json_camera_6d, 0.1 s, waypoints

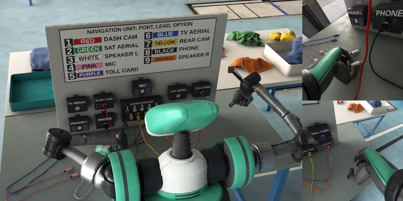R 376 25 1767, -45 73 52, 56 -23 80, 9, tips 18 30 106, 17 65 108, 7 43 74, -10 40 66, -22 39 59. L -216 269 1834, 4 60 80, 98 15 -16, 1, tips 18 -35 106, 19 -57 107, 6 -44 63, -10 -42 56, -22 -42 51. Base. Camera 1272, 3 -82 -57
{"right": {"position": [0.376, 0.025, 1.767], "rotation": [-0.701, -0.645, 0.305, 0.556, -0.226, 0.800], "gripper": 0.009, "thumb": [0.018, 0.030, 0.106], "index": [0.017, 0.065, 0.108], "middle": [0.007, 0.043, 0.074], "ring": [-0.010, 0.040, 0.066], "little": [-0.022, 0.039, 0.059]}, "left": {"position": [-0.216, 0.269, 1.834], "rotation": [0.217, -0.787, 0.578, 0.975, 0.151, -0.160], "gripper": 0.001, "thumb": [0.018, -0.035, 0.106], "index": [0.019, -0.057, 0.107], "middle": [0.006, -0.044, 0.063], "ring": [-0.010, -0.042, 0.056], "little": [-0.022, -0.042, 0.051]}, "base": [0.000, 0.000, 0.000]}

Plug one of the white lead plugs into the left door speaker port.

{"right": {"position": [0.377, 0.024, 1.766], "rotation": [-0.701, -0.645, 0.305, 0.556, -0.227, 0.799], "gripper": 0.010, "thumb": [0.018, 0.030, 0.106], "index": [0.018, 0.065, 0.108], "middle": [0.007, 0.044, 0.073], "ring": [-0.010, 0.040, 0.065], "little": [-0.021, 0.039, 0.060]}, "left": {"position": [-0.215, 0.264, 1.806], "rotation": [0.207, -0.791, 0.576, 0.977, 0.143, -0.155], "gripper": 0.000, "thumb": [0.019, -0.048, 0.099], "index": [0.021, -0.045, 0.100], "middle": [0.006, -0.045, 0.061], "ring": [-0.010, -0.042, 0.056], "little": [-0.022, -0.042, 0.051]}, "base": [0.000, 0.000, 0.000]}
